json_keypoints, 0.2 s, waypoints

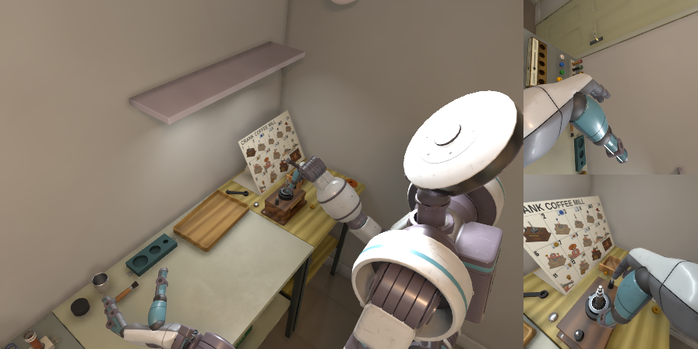R 646 -333 957, 36 10 -93, 23 -97 -2, 59, tips 21 4 153, 21 112 154, 9 54 93. L 541 544 1251, 88 -47 11, -47 -80 36, 119, tips 21 14 152, 30 -130 154, 6 -130 154. Base. Camera 38 754 2001, 46 -63 -63, -79 -62 4
{"right": {"points": [602.0, -346.1, 1068.4, 636.4, -295.2, 958.0, 654.9, -371.7, 956.6], "thumb": [21.1, 4.0, 153.1], "index": [21.0, 112.2, 154.3], "middle": [8.6, 54.1, 93.0]}, "left": {"points": [435.6, 599.8, 1237.6, 507.8, 487.7, 1275.6, 573.8, 599.5, 1225.8], "thumb": [21.4, 13.5, 151.9], "index": [29.9, -129.6, 153.6], "middle": [5.8, -130.1, 154.5]}, "base": [0.0, 0.0, 0.000]}

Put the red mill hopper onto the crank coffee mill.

{"right": {"points": [569.4, -382.3, 1068.4, 603.7, -331.3, 958.0, 622.2, -408.0, 956.6], "thumb": [21.0, 3.4, 153.1], "index": [21.0, 112.4, 154.2], "middle": [8.6, 54.1, 92.5]}, "left": {"points": [434.7, 599.0, 1238.6, 506.9, 486.8, 1276.4, 572.9, 598.7, 1226.8]}, "base": [-0.1, -0.1, 0.000]}
